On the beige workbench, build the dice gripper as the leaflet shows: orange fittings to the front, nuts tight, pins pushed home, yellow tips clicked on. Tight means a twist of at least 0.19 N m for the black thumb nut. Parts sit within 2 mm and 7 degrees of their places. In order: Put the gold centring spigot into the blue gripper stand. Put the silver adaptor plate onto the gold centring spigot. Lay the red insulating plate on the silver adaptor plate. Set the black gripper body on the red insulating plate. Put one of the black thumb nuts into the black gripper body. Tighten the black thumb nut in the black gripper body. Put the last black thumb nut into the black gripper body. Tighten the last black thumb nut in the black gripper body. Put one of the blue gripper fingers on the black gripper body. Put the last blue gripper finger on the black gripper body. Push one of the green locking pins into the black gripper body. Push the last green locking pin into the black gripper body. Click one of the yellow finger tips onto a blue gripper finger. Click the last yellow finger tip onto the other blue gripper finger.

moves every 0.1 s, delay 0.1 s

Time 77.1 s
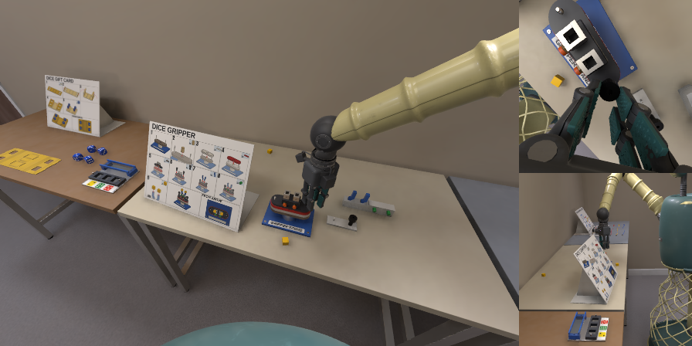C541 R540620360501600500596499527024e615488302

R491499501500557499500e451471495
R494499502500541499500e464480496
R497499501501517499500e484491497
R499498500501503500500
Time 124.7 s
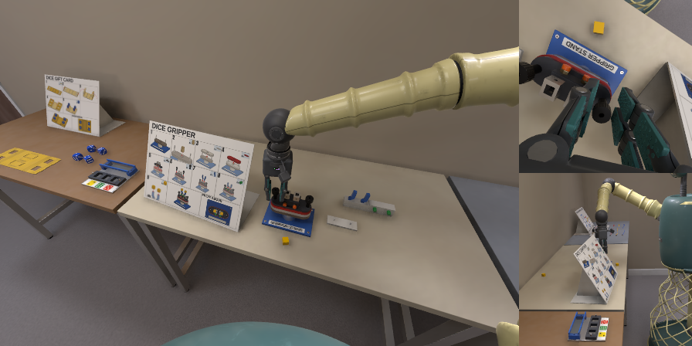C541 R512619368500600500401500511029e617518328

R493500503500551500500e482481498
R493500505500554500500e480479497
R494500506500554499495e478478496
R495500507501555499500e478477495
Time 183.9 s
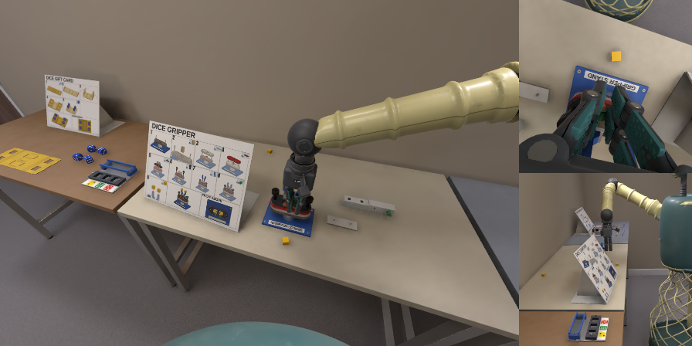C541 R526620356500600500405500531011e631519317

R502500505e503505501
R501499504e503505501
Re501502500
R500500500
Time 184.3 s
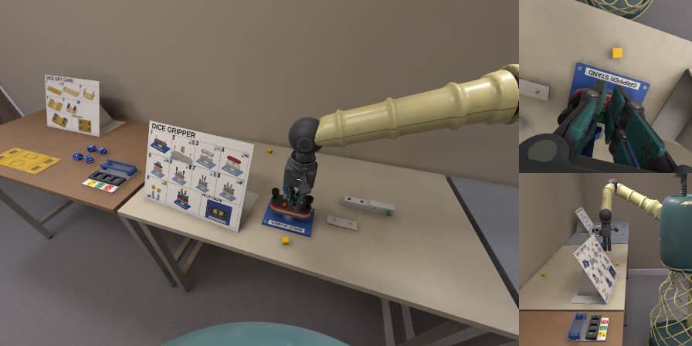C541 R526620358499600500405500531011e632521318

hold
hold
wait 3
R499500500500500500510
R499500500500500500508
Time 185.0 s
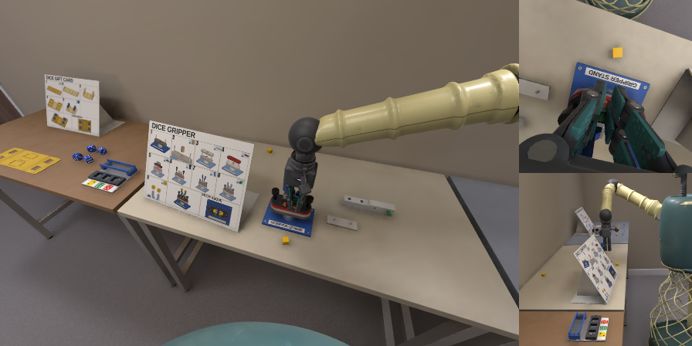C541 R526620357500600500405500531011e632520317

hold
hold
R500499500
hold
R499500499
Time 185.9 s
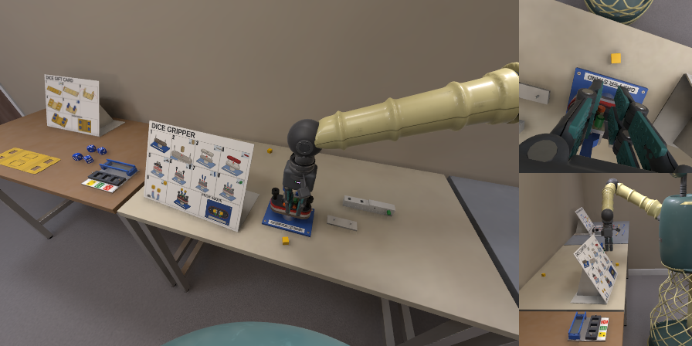C541 R525620354500600500405500531019e632519317

R503481490
R513482494
R529491494e528507477
R543501491e540516470
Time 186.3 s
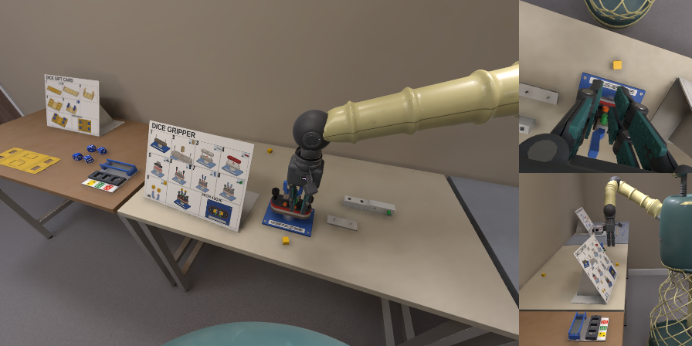C541 R529612350500600501405499531019e635516311

R553509490e545521463
R555512490e545524459
R556515491e543528457
R557515495e539530456
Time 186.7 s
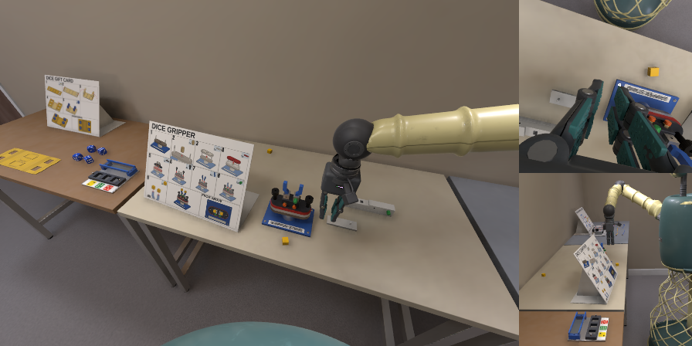C541 R552616346499600500405499531019e654525296

R557516500e535531458
R556515506e530530461
R555515513e523527467
R554516519e517523473
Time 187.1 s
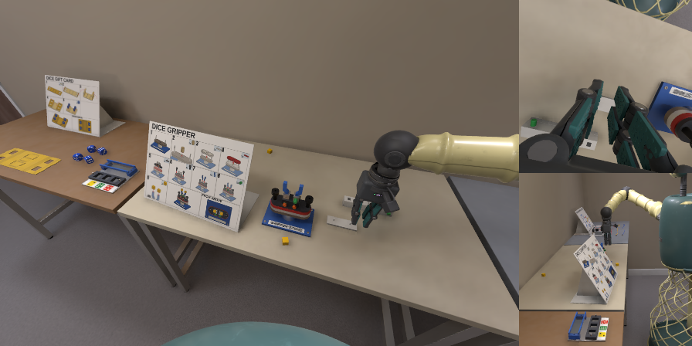C541 R577623347499600500405499531019e669539277

R553515523e512520480
R552515526e510517484
R549516525e507517490
R545517523
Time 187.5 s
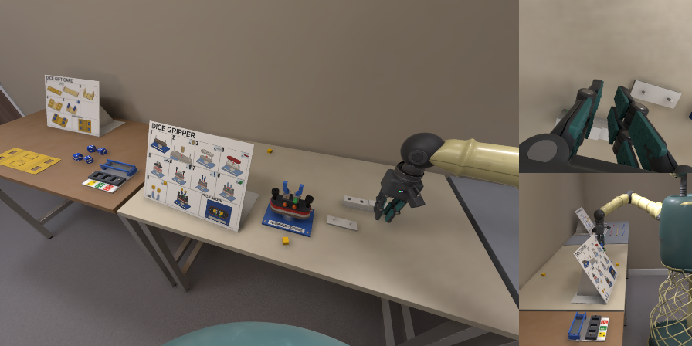C541 R600630357499600500405499531019e676548267

R533517517
R520515511
R509509506
hold
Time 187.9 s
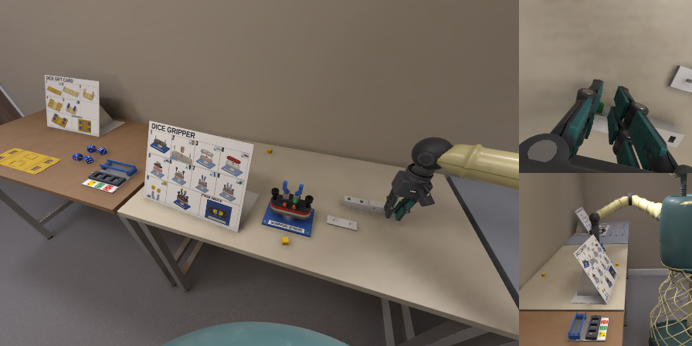C541 R613637363499600499405499531019e678553265

hold
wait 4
R499499500
hold
hold
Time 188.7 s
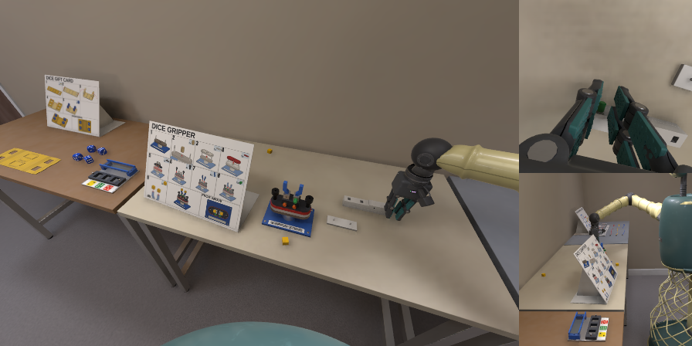C541 R613637363500600500405500531019e678553265

R499499500500500500509
hold
hold
R500500500
R500501500
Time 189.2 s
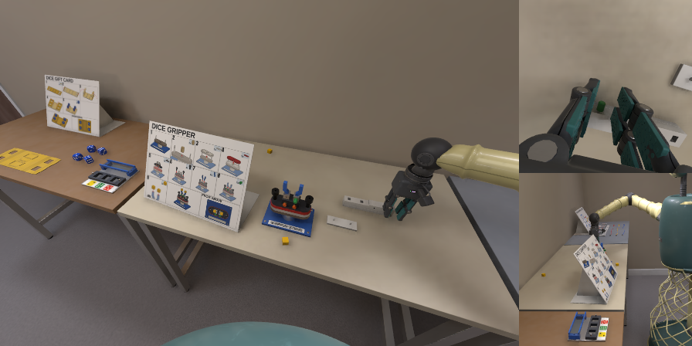C541 R613637363500600500405500531028e678553265

R500505500
R499509500
R499512500
R499511500
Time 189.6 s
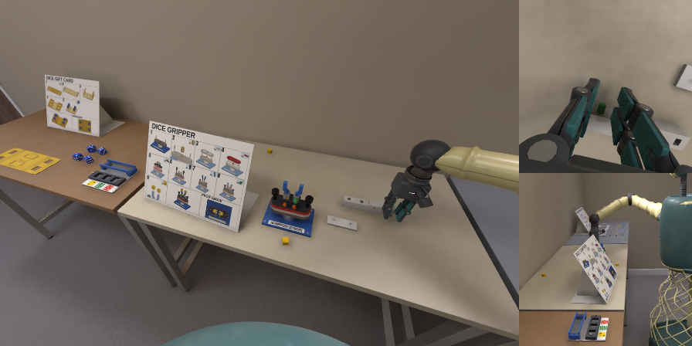C541 R613639363500600500405500531028e678553266

R500507500
hold
hold
hold
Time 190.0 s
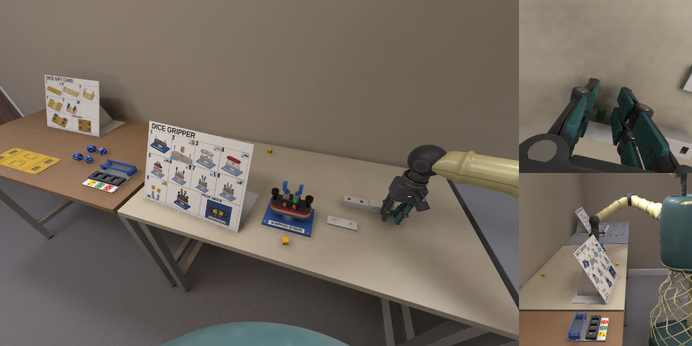C541 R613642363500600500405500531028e677554266

R499499500500500500479
hold
hold
hold
hold
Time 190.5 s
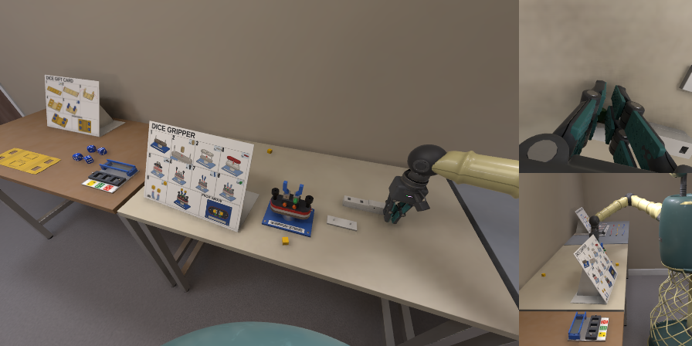C541 R613642363500600500405500531011e677554266

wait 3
R497500492
R495500485
R494500482
R492500482
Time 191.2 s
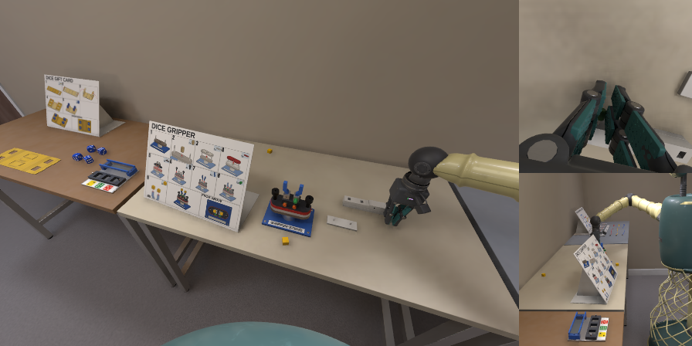C541 R612643360500600500405500531011e678555264

R483498480e503504492
R472495478e501501498
R458491476e496492509
R447487475e492483518
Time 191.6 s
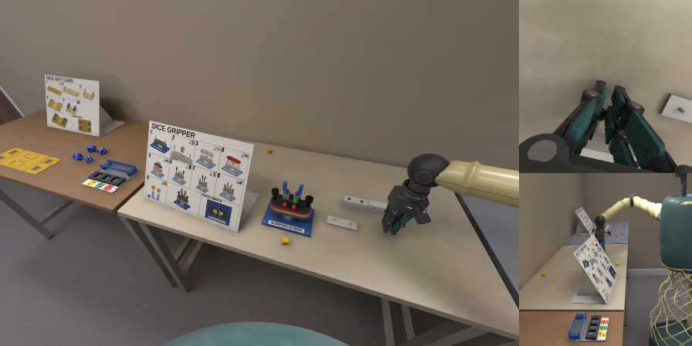C541 R605642351500600500405500531011e679556261

R442486475e488479526
R441486476e484476532
R441486479e479474538
R439486483e473470544
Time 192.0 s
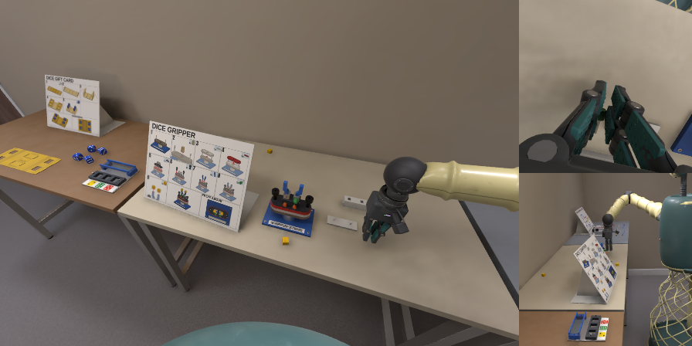C541 R581636341501600501405501531011e674547272

R438485489499501500500e465467551
R437485496e458467555
R436485503e453469555
R437485509e450472552
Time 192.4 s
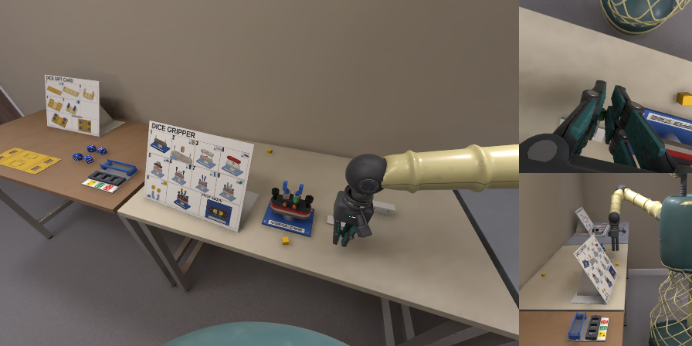C541 R554630336502600500405502532011e659533293

R438486513e447476548
R439486516e447481544
R447487521
R459489525
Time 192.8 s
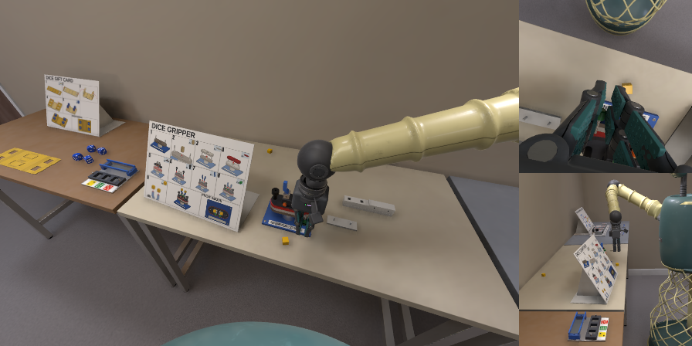C541 R528624340502600500405502532011e636521315

R477493527
R491496526
R498498516e499505504
hold
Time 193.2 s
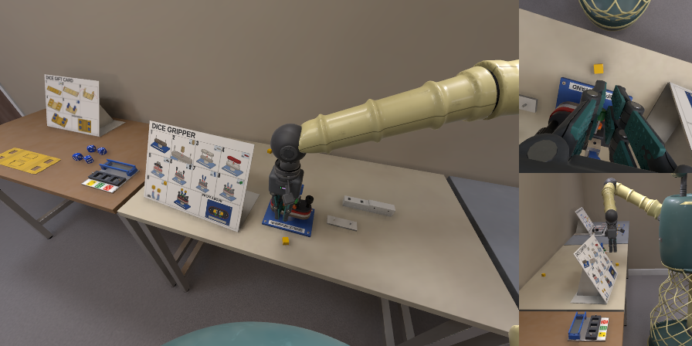C541 R516620351501600499405501531011e624519323

hold
hold
R500500501
R501500503
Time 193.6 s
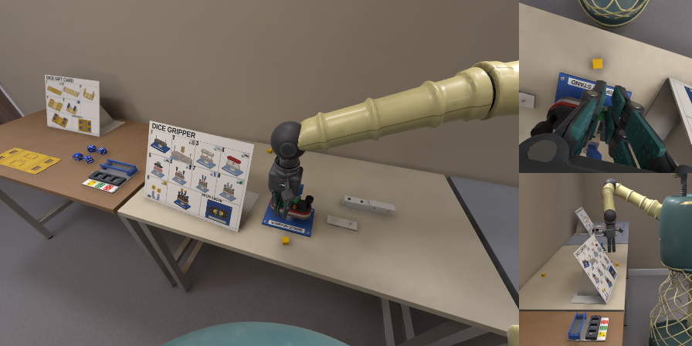C541 R516620352500600500405500532011e625520323

R501500504501499500500
R501499505
R502499505
R502500505
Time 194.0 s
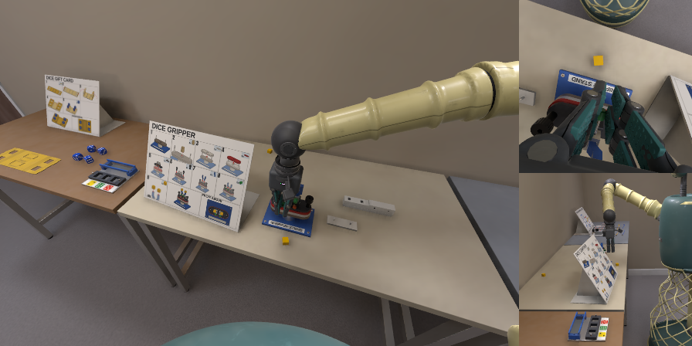C541 R516620354500600501405500531011e625520323

R502500506
R501500506
R501499505
R501499505
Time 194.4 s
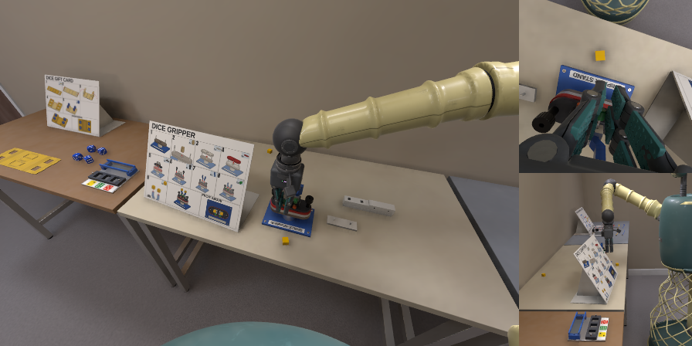C541 R517620356500600501405500531011e625520323

R501500506
R501500506
R501500505
R501499505
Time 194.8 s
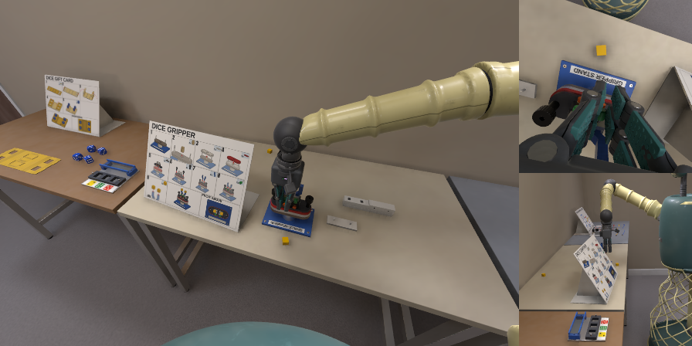C541 R518620359500600501405500531011e625521323

R501499505
hold
R499500500
hold
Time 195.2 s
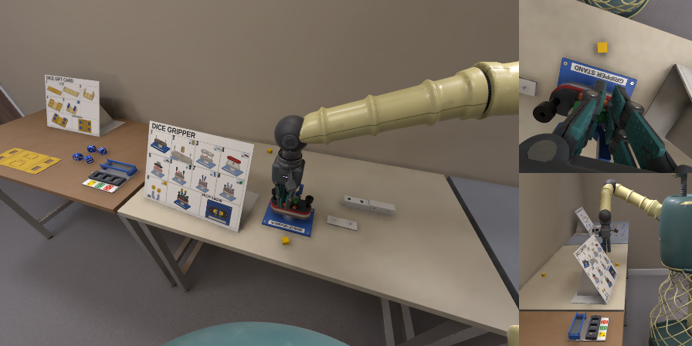C541 R519620360500600500405500531011e625521324

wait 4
R500499500500500500510
R500499500500500500508
hold
hold
hold
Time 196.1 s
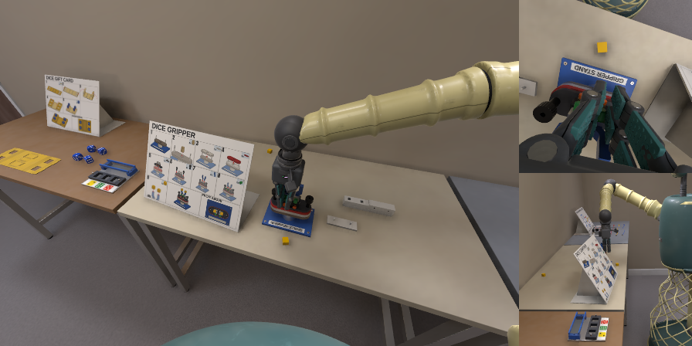C541 R519620360500600500405500531011e625521323

hold
hold
hold
R499500498
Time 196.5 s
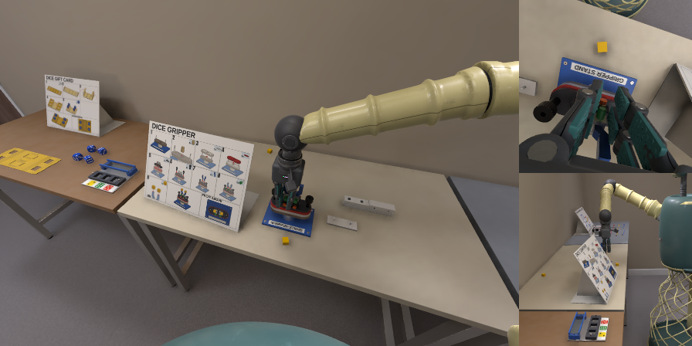C541 R519620360500600501405500531019e625521323

R497500493
R496501485500498500500
R497507474500494500500
R501515466500488500500e506506499
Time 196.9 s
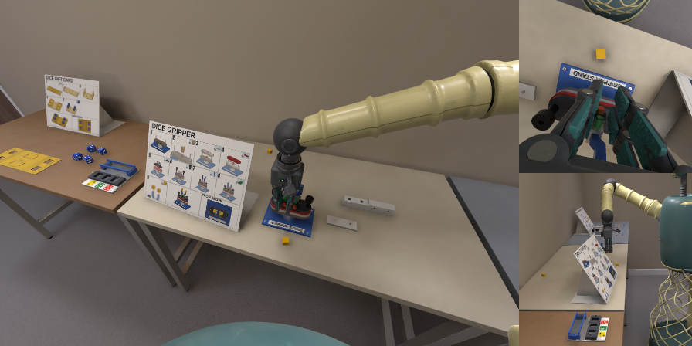C541 R517621355500600501404500529019e625520323

R505527462500480500500e510515502
R508536465499477501500e509520505
R506536477499483501500e504520508
R502528489499491500500e500516509
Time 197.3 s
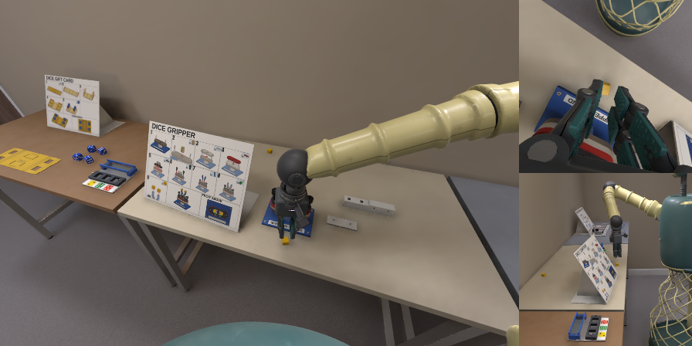C541 R520634340500600500400500501019e628525324

R500515496
hold
hold
hold
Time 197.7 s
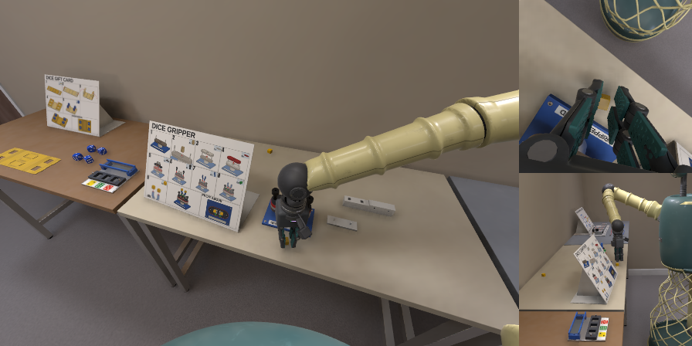C541 R520639339500600500400500496019e628529326

R499500500500500500516
hold
R500500500
hold
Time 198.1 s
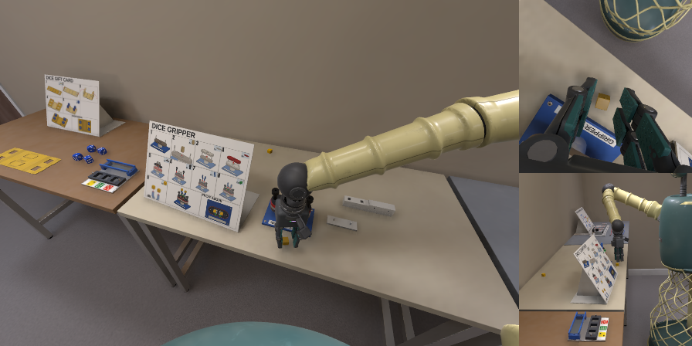C541 R520639339500600500400500496035e628529326

R500502500
R499508500
R499514500
R499517501
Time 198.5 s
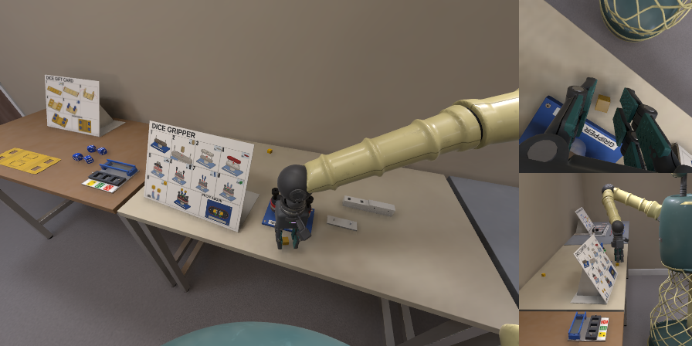C541 R520642339500600500400500496035e627530327

R500516500
R500510500e500508504
hold
hold
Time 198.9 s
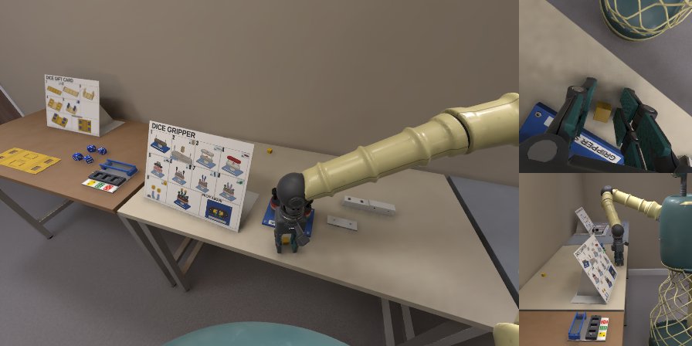C541 R520647339500600500400500496035e626533330

hold
R499499499500500500475
hold
R500500500
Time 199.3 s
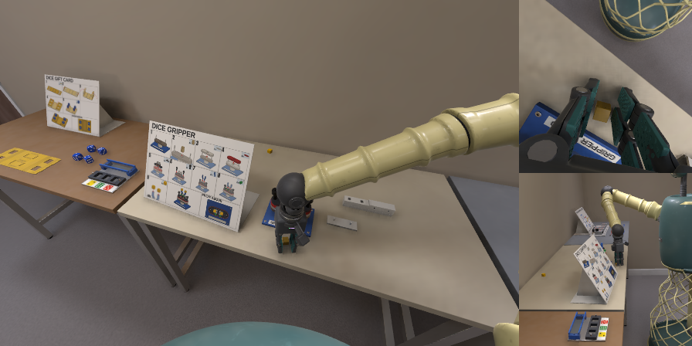C541 R520647339500600500400500496020e626533329

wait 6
R500501500
hold
hold
R500493500
R500485500
R500476499500501500500
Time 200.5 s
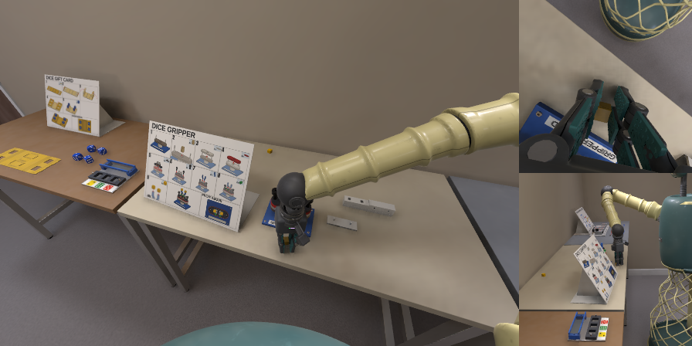C541 R520645339500600500400500496019e627531328

R500469500500502500500e508485487
R502458504500506500500e511483482
R504449508500510501500e513478476
R506446514500512501500e514478474
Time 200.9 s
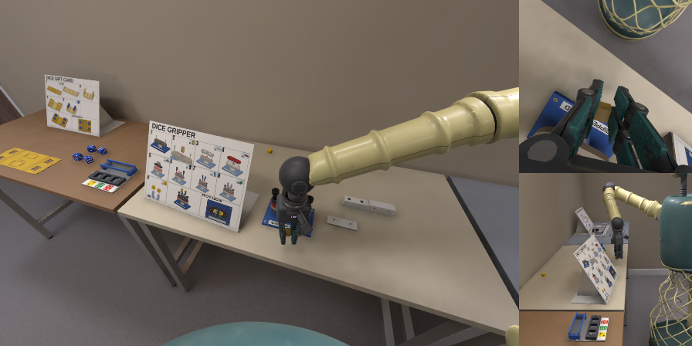C541 R521632339500600500400500501019e630526323

R509448521500513501500e513482475
R512453529500514501500e512486478
R514458535500513501500e510490483
R514468533500510500500e507494489
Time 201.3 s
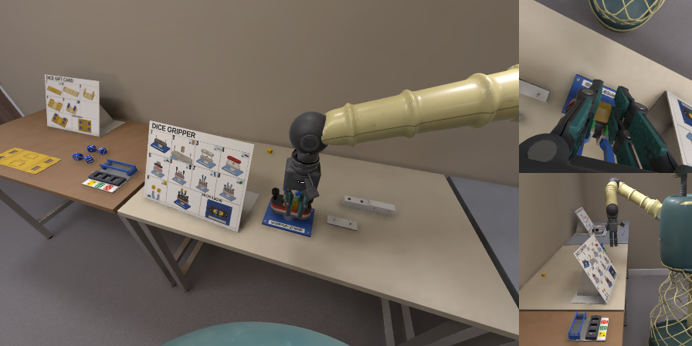C541 R525609348497600501402497520019e636517312

R513479529501507500500e504498494
R509494521
R505506512
R502510505
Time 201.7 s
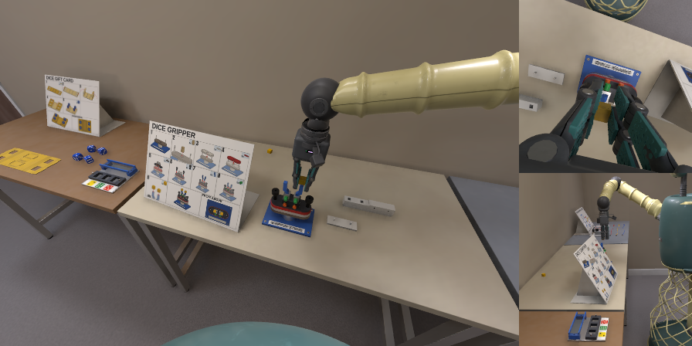C541 R530600360497600502405496530019e638517309

R500507501
R499504499
R499503500
R500502500
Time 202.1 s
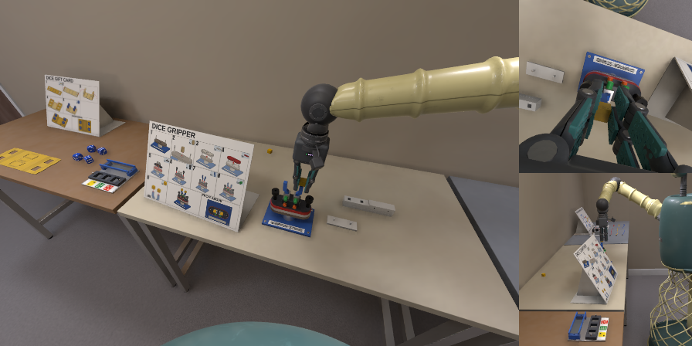C541 R531603362497600502405496530019e638518310

R500501500
hold
hold
R499501500500501500500
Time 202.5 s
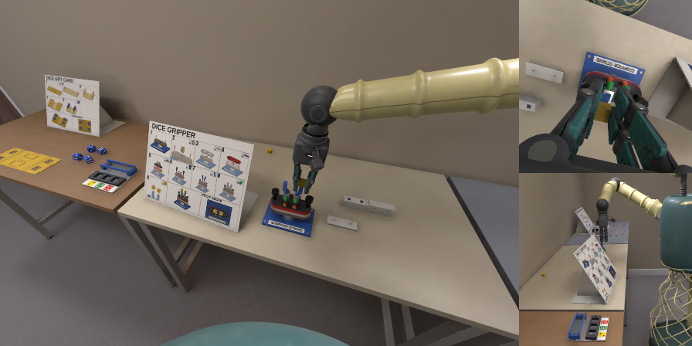C541 R531604362497600502405496530019e638518310

R499502501500501499500
R499502501
R499502500
R500503500
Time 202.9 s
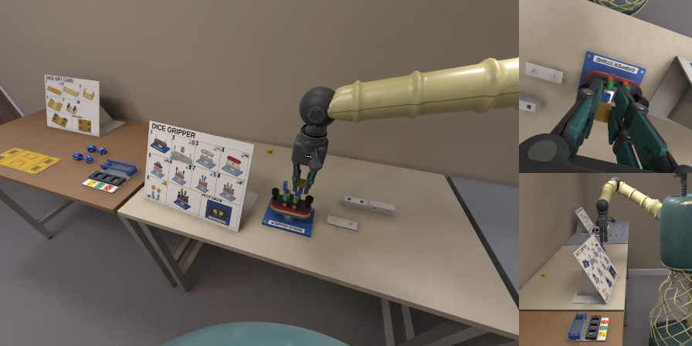C541 R530604362498600502405497531019e637517310

R500504500
R500505500
R499506499
R500507499
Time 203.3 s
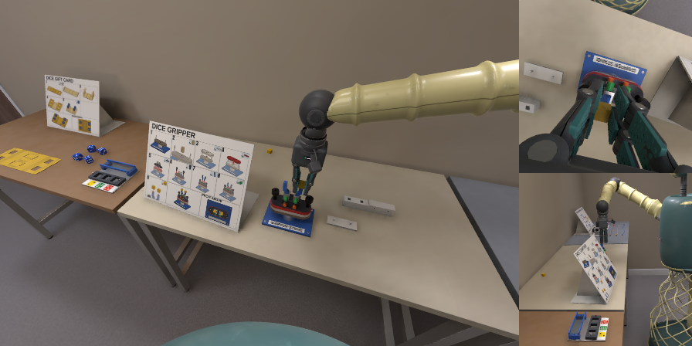C541 R530606362498600502405497531019e637518311

R500507500
R500507500
R499509500
R499510500
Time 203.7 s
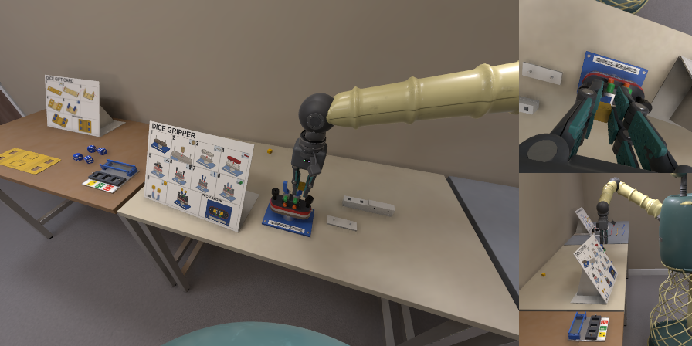C541 R530608362498600503405497531019e637518311

hold
hold
R500503500
R500500500e501504501
